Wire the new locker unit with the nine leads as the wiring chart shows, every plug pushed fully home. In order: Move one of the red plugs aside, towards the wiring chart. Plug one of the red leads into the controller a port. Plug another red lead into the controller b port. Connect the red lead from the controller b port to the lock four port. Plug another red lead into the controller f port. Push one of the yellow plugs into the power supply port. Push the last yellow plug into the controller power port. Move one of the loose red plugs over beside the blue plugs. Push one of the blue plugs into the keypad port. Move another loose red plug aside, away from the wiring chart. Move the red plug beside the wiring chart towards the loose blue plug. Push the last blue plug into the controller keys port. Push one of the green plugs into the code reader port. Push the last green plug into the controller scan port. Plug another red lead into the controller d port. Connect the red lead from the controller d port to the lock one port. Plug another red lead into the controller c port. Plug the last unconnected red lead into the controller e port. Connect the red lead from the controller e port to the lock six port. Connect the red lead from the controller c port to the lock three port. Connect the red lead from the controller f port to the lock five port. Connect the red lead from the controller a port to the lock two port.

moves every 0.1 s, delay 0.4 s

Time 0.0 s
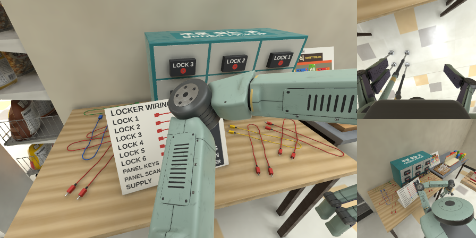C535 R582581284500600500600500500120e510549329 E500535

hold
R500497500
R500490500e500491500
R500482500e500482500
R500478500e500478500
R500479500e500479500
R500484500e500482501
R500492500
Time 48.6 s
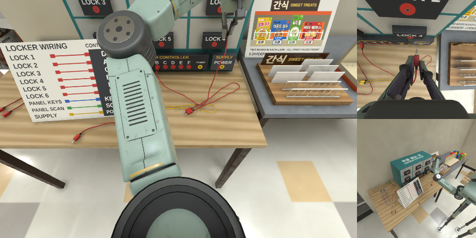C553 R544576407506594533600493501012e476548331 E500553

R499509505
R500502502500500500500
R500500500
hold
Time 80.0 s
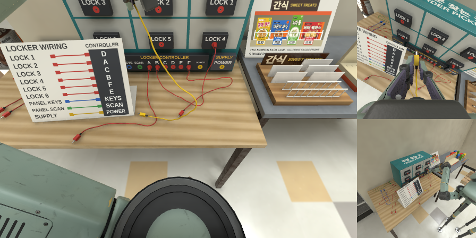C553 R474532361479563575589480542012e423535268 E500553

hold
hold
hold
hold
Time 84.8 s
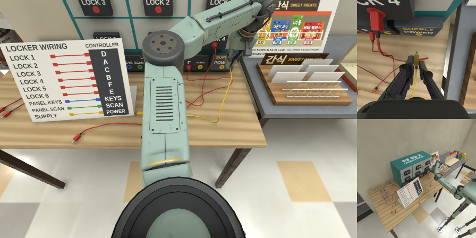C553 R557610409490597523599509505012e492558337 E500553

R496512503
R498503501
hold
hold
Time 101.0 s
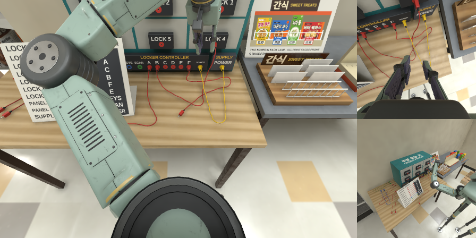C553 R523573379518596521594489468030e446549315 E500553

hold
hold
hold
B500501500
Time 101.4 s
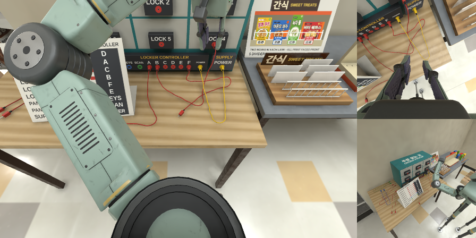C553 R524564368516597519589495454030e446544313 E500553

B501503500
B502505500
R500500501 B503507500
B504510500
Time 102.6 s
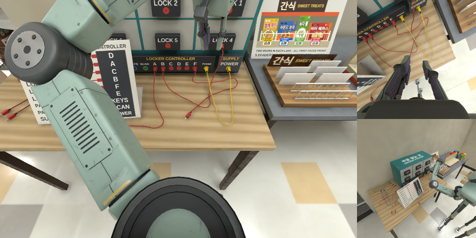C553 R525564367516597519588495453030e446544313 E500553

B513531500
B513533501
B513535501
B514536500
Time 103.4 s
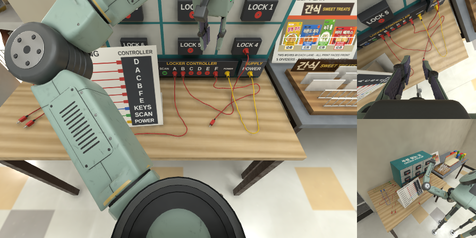C553 R525564367516597519588495453030e446544313 E500553

B517543500
B517543501
R501499499500501500500 B518545501
B518546500
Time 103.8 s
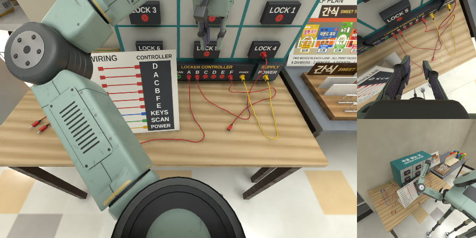C553 R525564367516597519588495453030e446544313 E500553

R499501501 B518545500
B519546501
B518546501
B518545501
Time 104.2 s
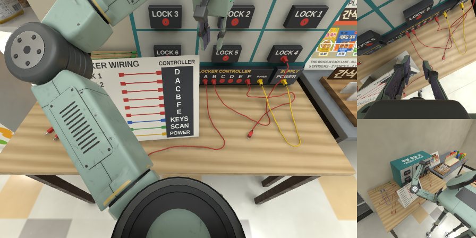C553 R525564367516597519588495452030e444544314 E500553

B518545500
B518545500
B518546500
B518545501
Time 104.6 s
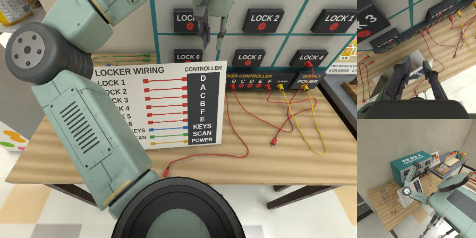C553 R525564367516597519588494452030e446544313 E500553

B517543501
B517542501
B517541500
B516539500
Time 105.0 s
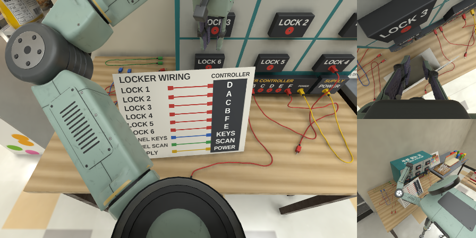C553 R525564367516597519588495452030e446544313 E500553

B515539500
B515537501
B515537501
B514534500
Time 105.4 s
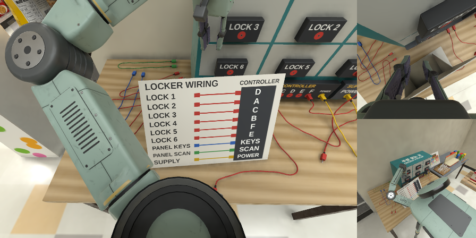C553 R525564367516597519588494452030e446544313 E500553

B513532500
B512530500
B511529501
B510526501
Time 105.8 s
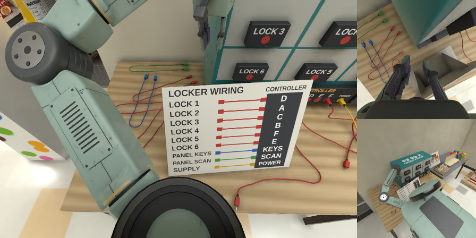C553 R525564367516597519588495452030e446544313 E500553

B509523500
B509521500
B508519500
B506517500
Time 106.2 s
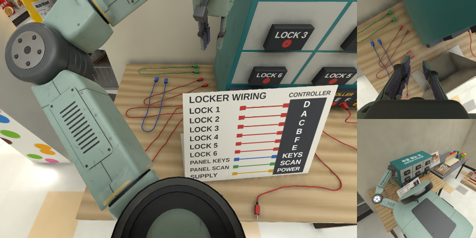C553 R525564367516597519588495452030e446544313 E500553

B505514500
B505511500
B504509500
B503507500
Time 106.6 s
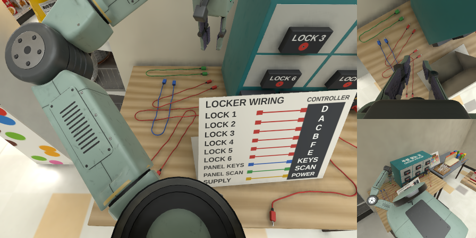C553 R525564367516597519588494452030e446544313 E500553

hold
hold
hold
hold
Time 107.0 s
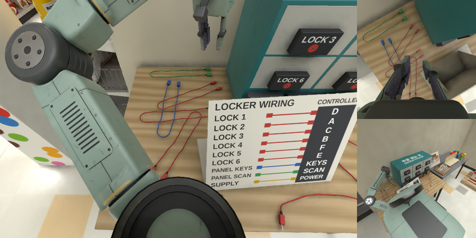C553 R525564367516597519588494452030e446544313 E500553

hold
R508508503500506501500
R517517508500511503500
R522531517499514504500
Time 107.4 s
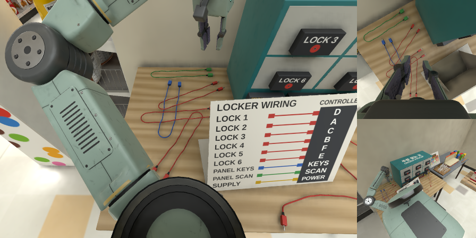C553 R525564367516597519588495452030e446544313 E500553

R524542525498516503500e521520523
R523549530498515503500e523523523
R521550531499514503500e523524521
R520551530499513503500e525524520
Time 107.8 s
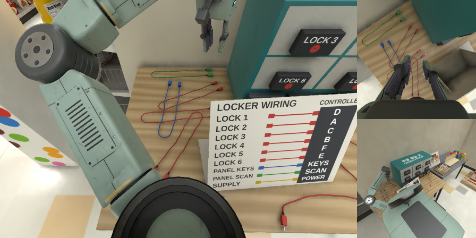C553 R528567369516597517584496445030e449546316 E500553

R519551530499512503500e526523518
R519552530499512503500e527524516
R518551528499512503500e528523514
R516552526499511503500e529524513
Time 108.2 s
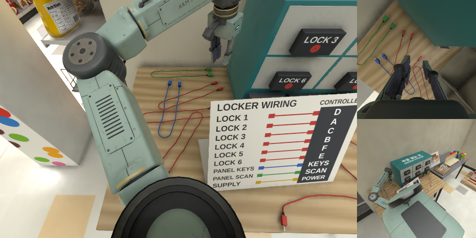C553 R538587381514598511569498428030e459556326 E500553

R514549523500510503500e528522511
R509539516501507502500e517516506
R505527509501503501500
R501512504
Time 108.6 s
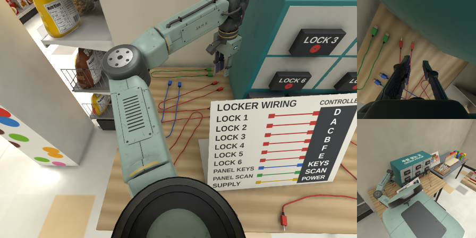C553 R546609393511599505555499416030e471566334 E500553

hold
hold
hold
hold
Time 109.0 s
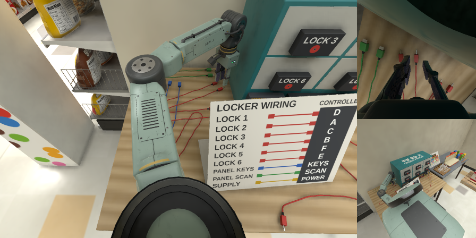C553 R551627400508600503546499411030e480574337 E500553

R501511499500502500492
R501522499500503500500
R500525499500502500500
R500519500
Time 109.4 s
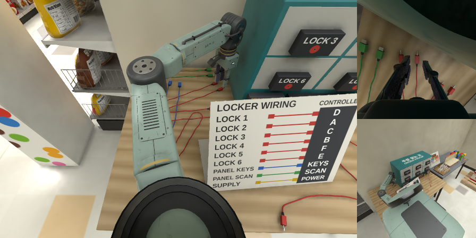C553 R551628401508600504546500411030e480574337 E500553

R500511500
hold
R500500499500500500476
hold
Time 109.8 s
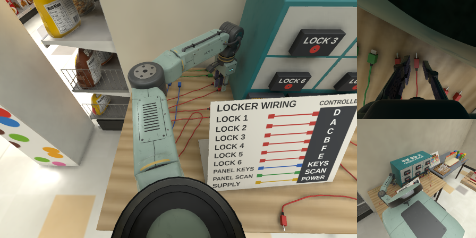C553 R551636400508600504543500410030e480578337 E500553

R500500500
hold
hold
hold
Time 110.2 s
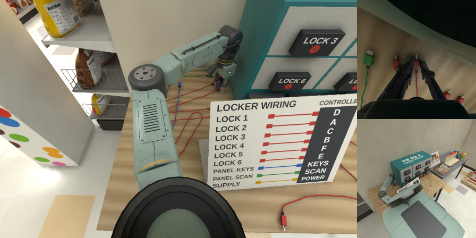C553 R551638400508600504543500410016e480580337 E500553

hold
R499497500
R494484498
R488468495500501501500
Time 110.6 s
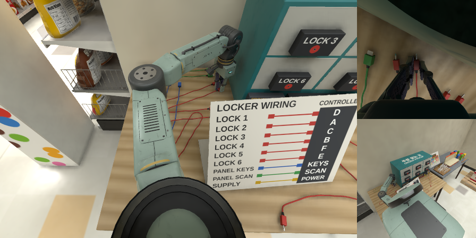C553 R551638400508600504543500410012e480580337 E500553

R478458490499502502500e483475495
R470455487498502503500e478471492
R464456486499502504500e473474488
R462457486500502504500e472476486
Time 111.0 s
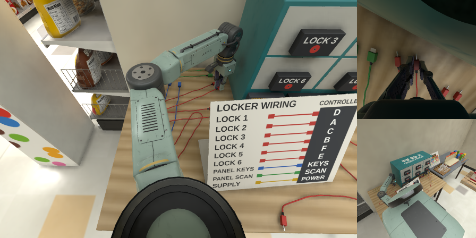C553 R549633400508600504543500410012e478579337 E500553

R459459487502502504500e469478483
R458461487504502504500e468477480
R456462488506502504500
R455462488507502504500
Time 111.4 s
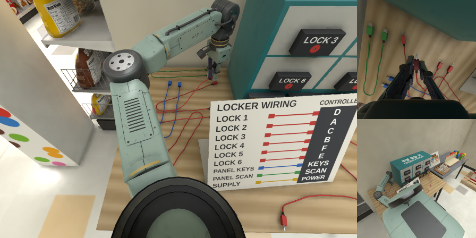C553 R536614394503600504540502409012e469568333 E500553

R456463489508502503500
R456464490509502503500e469484471
R455464490509502503500e470483468
R455464489509502504500e472485467
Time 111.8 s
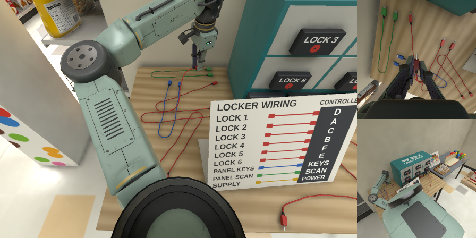C553 R517596388498599512537512408012e455558324 E500553

R455465489509502503500e474489466
R455465490509502503500e475492465
R457467491509502503500e478494467
R460469491509502503500e481496469
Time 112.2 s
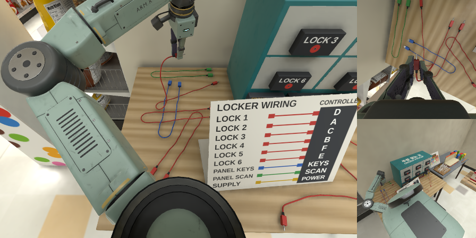C553 R496579383494596528533528410012e437550308 E500553

R470477493507501502500e486500477
R481486496505500501500e492499485
R491493499
hold
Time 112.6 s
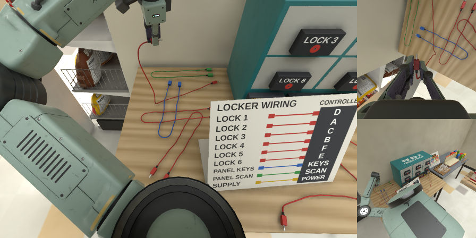C553 R479566379491591540529540413012e430547296 E500553

R500500500
hold
hold
hold
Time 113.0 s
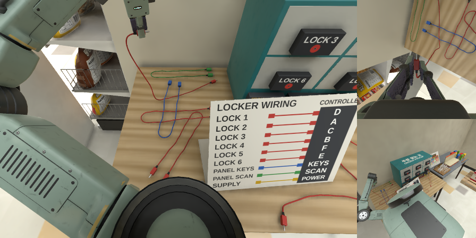C553 R471560377490589545528546416012e425547289 E500553

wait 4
R494508516496501500500
R488516533493502500500
R484522543491502499500
R484525545490502499500e521505533
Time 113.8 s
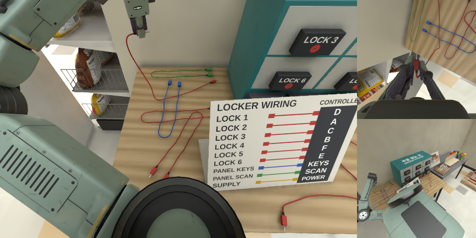C553 R472560377490589545528546416012e425547289 E500553

R486533543489502499500
R490541540489502499500
R493549536488502499500
R496553532488503498500
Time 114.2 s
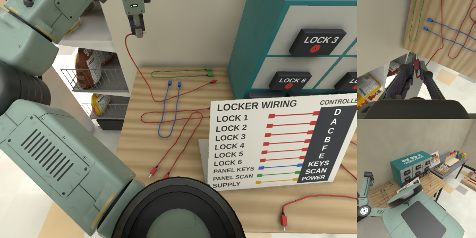C553 R466567391493594534526535410012e430549297 E500553

R498555528489503498500e533520533
R500557524490503498500e534520529
R503559518492503497500
R506559512495503496500
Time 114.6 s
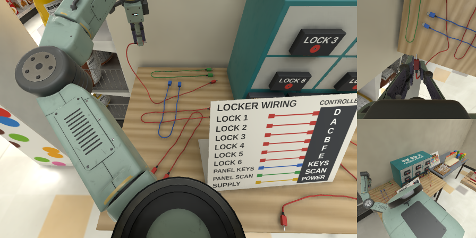C553 R462585408496599516524516404012e442555314 E500553

R508555505498503496500
R508549500501502496500
R507541498501501497500e488523495
R504535498501501498500e492517497
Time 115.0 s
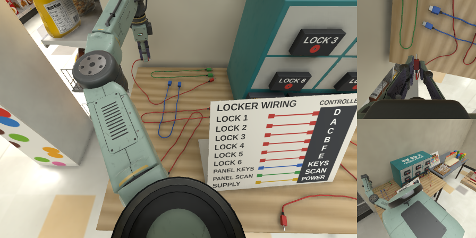C553 R463610417502600502520501402012e456564327 E500553

R503526499500501498500e497512498
R501519499500500499513
R500510500
R500503500
